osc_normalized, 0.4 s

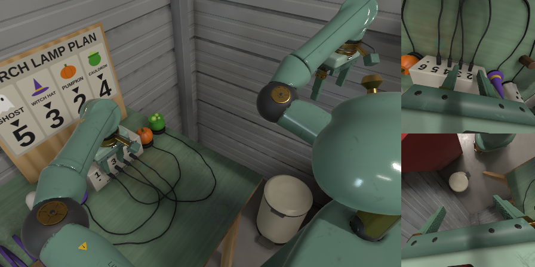R 405 -401 1113, 0 0 -100, 0 100 0, 110. L 663 195 950, 15 5 -99, -31 95 0, 42. Base. Camera 101 265 1551, 59 -41 -69, -58 -81 -2

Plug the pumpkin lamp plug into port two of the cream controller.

[0.000, 0.000, 0.000, 0.000, 0.000, 0.000, -1.00, -0.247, -0.319, 0.323, -0.006, 0.002, 0.000, -1.00, 0.000, 0.000, 0.000]
